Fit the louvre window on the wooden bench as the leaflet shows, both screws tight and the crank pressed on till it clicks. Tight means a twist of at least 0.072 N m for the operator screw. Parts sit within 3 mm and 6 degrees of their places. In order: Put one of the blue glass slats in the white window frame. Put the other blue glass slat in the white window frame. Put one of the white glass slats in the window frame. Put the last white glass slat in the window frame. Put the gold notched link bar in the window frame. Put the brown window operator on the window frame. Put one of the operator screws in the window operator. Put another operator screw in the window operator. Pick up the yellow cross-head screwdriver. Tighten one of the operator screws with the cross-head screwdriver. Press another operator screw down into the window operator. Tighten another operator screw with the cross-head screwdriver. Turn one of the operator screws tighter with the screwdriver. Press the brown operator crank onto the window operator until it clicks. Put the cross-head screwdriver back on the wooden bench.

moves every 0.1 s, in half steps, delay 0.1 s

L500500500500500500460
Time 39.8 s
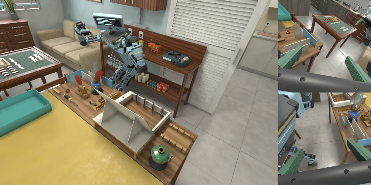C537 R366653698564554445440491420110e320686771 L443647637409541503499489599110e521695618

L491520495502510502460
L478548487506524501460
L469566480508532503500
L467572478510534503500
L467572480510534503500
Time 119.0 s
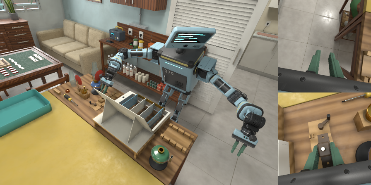C537 R430712523464582455422500562028e471658621 L651692371472589463422501562022e688662462

hold
hold
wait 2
Re500506500
Re502520502
Re505532503
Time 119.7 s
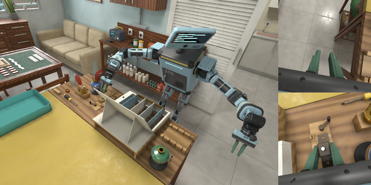C537 R430710523464582455422500562028e470657622 L651692371472589463422501562022e688663462

R500498500e504530501
Re504530501
Re504528497
Re506532499
Re508534497
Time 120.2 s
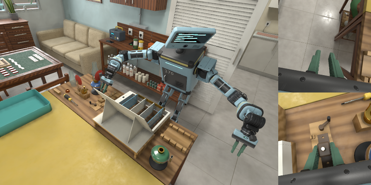C537 R430710523465582455422500562028e472665622 L651692371472589464422501562022e688662462

Re508534497
Re508532497
R500500500e509536495
Re511536492
hold
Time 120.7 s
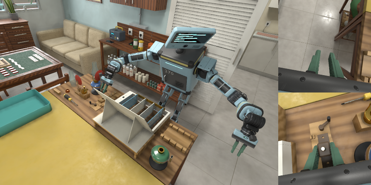C537 R430710523465582455422500562028e474676620 L651692371472589463422501562022e688662462

hold
hold
R541494505
R582490507
R598488511
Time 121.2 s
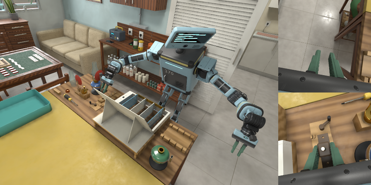C537 R433710524465582455422500562028e475677621 L651692370472589464422501562022e688662462

R596488509
R596490509
R598492509
R598490509
R598488509
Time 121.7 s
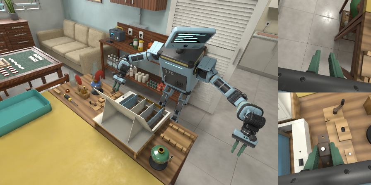C537 R460707526464582455422500562028e475678626 L651692371472589464422501562022e688662462

R598490509500500500500
R590492508
R555494505
hold
R502500500
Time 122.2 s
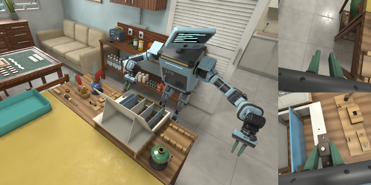C537 R483705528464582455422500562028e476682622 L651692371472589464422501562022e688662462

hold
hold
hold
R491508481
R483516464
R482520456
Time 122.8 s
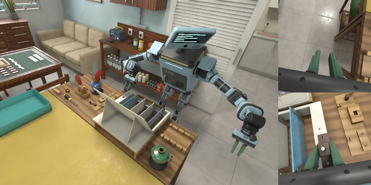C537 R482706526464582455422500562028e476682620 L651692371472589463422501562022e688662462

R482518458
R486516468
R493514479500500502500
R497514490
R498512498
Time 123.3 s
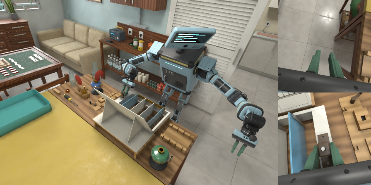C537 R478711517464582455422499562028e478685613 L651692371472589463422501562022e688662462

R500512500
R500512500
R502516500
R500516502
hold
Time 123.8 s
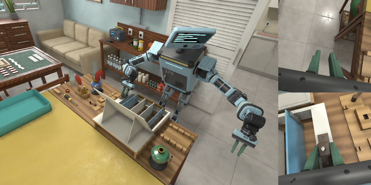C537 R478715516464582456422499562028e479687613 L651692371472589463422501562022e688662462

hold
R500504500
hold
R500504500500500500514
hold
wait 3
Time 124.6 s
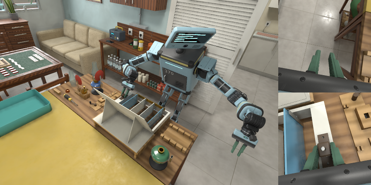C537 R478716516464582456422499562041e479687614 L651692371472589464422501562022e688662462

hold
R500492500
R500462500
R500430502
R501428520502500498500
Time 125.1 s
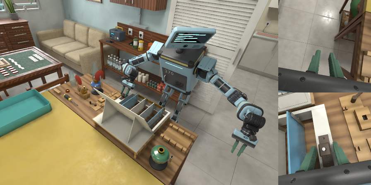C537 R478710516464582455422499562042e478686613 L651692371472589463422501562022e688662462

R502446544504500497500
R504470574506500497500
R505492596507500495500
R502504603509500493500
R495510594509498493500
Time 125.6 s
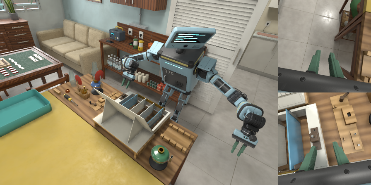C537 R479701534467585459422499562042e475679624 L651692371472589464422501562022e688662462

R482518573507498493500
R467524553507500495500
R449534529507500495500
R437542509507498495500
R424548492507498495500
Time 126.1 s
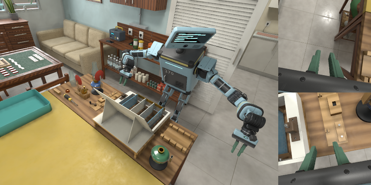C537 R470707549472589464421499561042e478670644 L651692371472589463422501562022e688662462

R416552479507500495500e494516473
R412554474505500495500e495524460
R416554473505500495500e496530458
R443556482
R473550492502500500500
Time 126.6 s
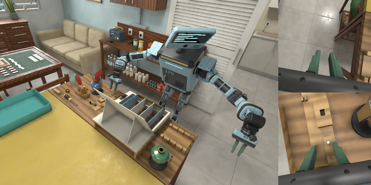C537 R448721544477592470421500561042e477675637 L651692371472589463422501562022e688662462

R492530497
hold
hold
hold
R498512498500500500478
R498524498
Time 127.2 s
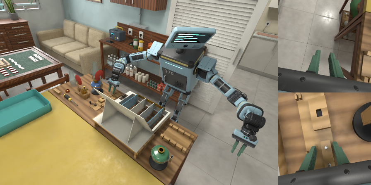C537 R446727543477593470420499561042e477678635 L651692371472589463422501562022e688662462

R500528500
R500522500
R500512500
hold
hold
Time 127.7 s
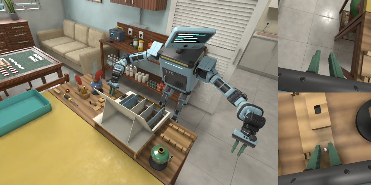C537 R446732543477593470420499561020e478680634 L651692371472589463422501562022e688662462

R500500500500500500480
hold
hold
hold
R500498500
R500490500
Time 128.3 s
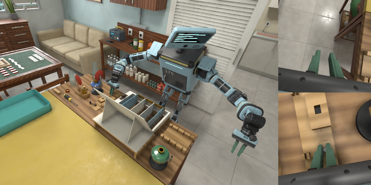C537 R446732543477593470420499561008e478680634 L651692371472589463422501562022e688662462

R500478500
R500466500
R500456500
R500446500
R500442498
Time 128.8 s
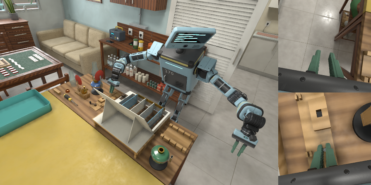C537 R446725543477593470420499561008e477678634 L651692371472589463422501562022e688662462

R500462500
hold
R498500500
hold
hold
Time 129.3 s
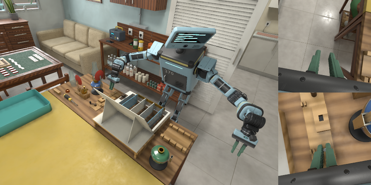C537 R446717543477593470420500561008e476675634 L651692371472589463422501562022e688662462

hold
hold
Re508522497
Re513540492
R500502500500500502500e515544490
R500500500500500502500e516544488
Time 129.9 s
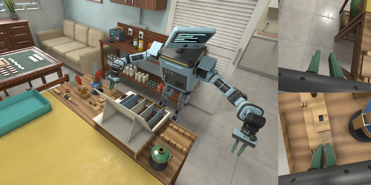C537 R446717543477592470420500560008e477679633 L651692371472589463422501562022e688662462

Re518546483
Re520546481
Re521548477
R498498498e523546475
Re519538477
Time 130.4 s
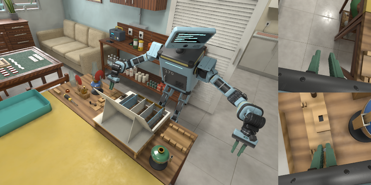C537 R446717543477592470420499560008e482692629 L651692371472589464422501562022e688662462

R500500500
hold
hold
hold
R517494476
R533488449
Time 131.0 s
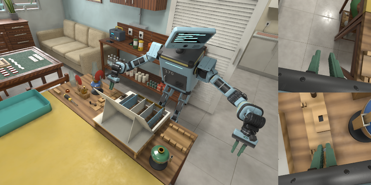C537 R446717543476592470420499560008e485697624 L651692371472589463422501562022e688662462

R540484438
R540484440
R539486442e494490452
R539486442e488478457
R540486440e490478455
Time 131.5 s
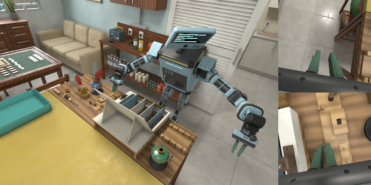C537 R456714528476593470420499560008e484697612 L651692371472589464422501562022e688662462

R537486445e498486452
R523492465
hold
R500500500
hold
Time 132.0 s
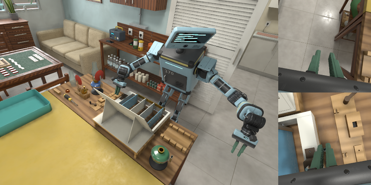C537 R463711517476593470420499560008e483693603 L651692370472589464422501562022e688662462

R504500497
R516502488e497494494
R531504478e496490486
R539504473e501494478
R541504472500500498500
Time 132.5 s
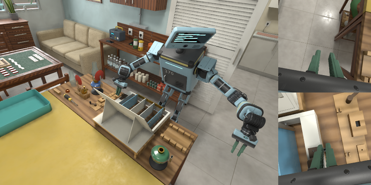C537 R467712514476593470420499560008e483692600 L651692371472589463422501562022e688662462

R528504480
R515506488
R505508495
R502510500
R502510500
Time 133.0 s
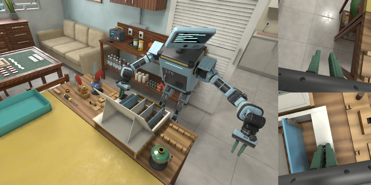C537 R473713510477593470420500561008e484693597 L651692371472589463422501562022e688662462

R500510500
R500512500
R500514500
hold
hold
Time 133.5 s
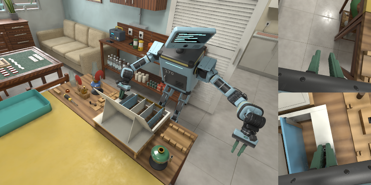C537 R473714510476592470420500561008e485694597 L651692371472589463422501562022e688662462

R500508500
R500504502
R498502502
hold
hold
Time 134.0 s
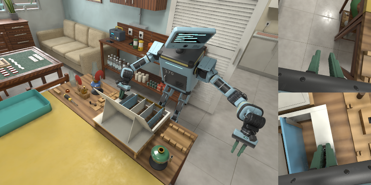C537 R473714510477593470420500560008e484694597 L651692371472589464422501562022e688662462

R498502498
hold
R502504498
hold
R504504499
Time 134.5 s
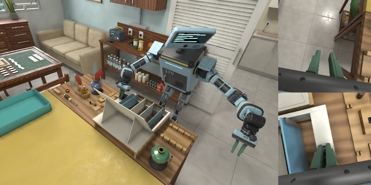C537 R473714510477593470420499561008e485694597 L651692371472589463422501562022e688662462

R502502502
hold
R498498502
R498500502
R498500502
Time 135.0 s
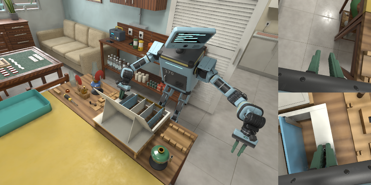C537 R473715510477593470420500560008e485694597 L651692371472589463422501562022e688662462

R498500500
R498500498
R500502498
R502506498
R502508500
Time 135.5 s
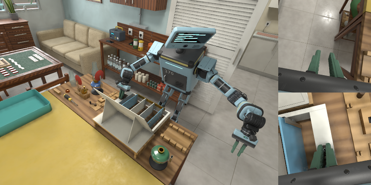C537 R473715510477593470420500560008e485694597 L651692371472589463422501562022e688662462

R500506500
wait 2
R500504500
hold
R498502502
hold
R496502501
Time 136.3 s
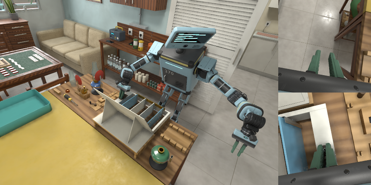C537 R473715510477593470420500560008e485694598 L651692371472589464422501562022e688662462

R498504498
R499504496
R503504495
hold
R506504499
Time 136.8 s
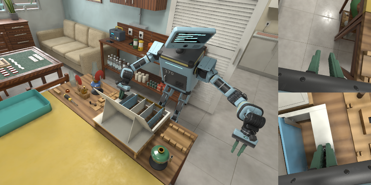C537 R473715510477593470420499561008e485694597 L651692371472589463422501562022e688662462

R504504501
R503500504
R499500504
R497500505
R496500503
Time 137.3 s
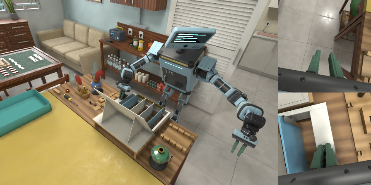C537 R473716510477593470420500560008e485694598 L651692371472589463422501562022e688662462

R496500501
R498500498
R500502498
R500502498
hold
